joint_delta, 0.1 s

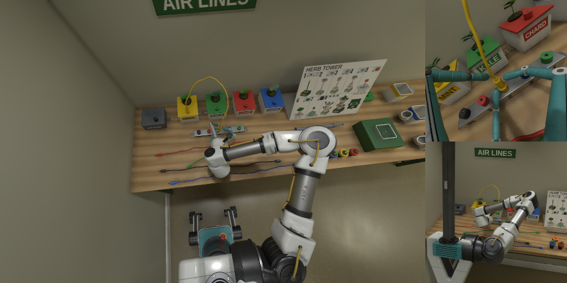R joints 130 28 -116 125 -147 88 86, 712 -92 51, 90 -13 -42, -44 -41 -80, 33, tips 0 -23 167, 20 11 167, -20 12 167. Torso joints 131. Base. Camera 314 -12 848, 35 -4 -93, -12 -99 0

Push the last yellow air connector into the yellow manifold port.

R512501513519526510493499t500500500i500500500m501499500 B500500500
